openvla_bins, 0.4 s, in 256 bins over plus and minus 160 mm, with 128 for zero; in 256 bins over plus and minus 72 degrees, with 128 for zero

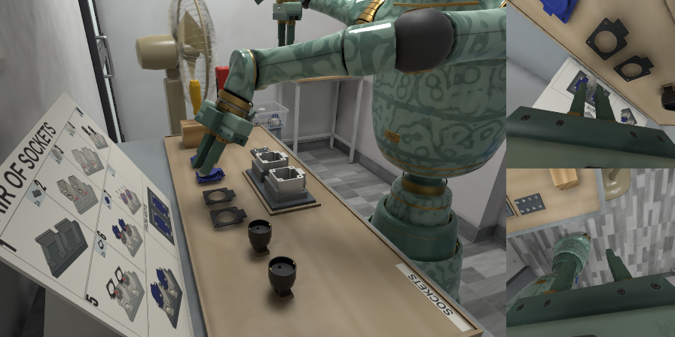R 101 -383 1026, 2 90 44, -31 -42 85, 54. L -102 -6 664, -46 88 15, 70 46 -55, 17. Base. Camera 1236, -2 -90 -44

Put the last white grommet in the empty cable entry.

128 128 128 128 128 128 125 166 112 148 156 77 131 30 128 128 128
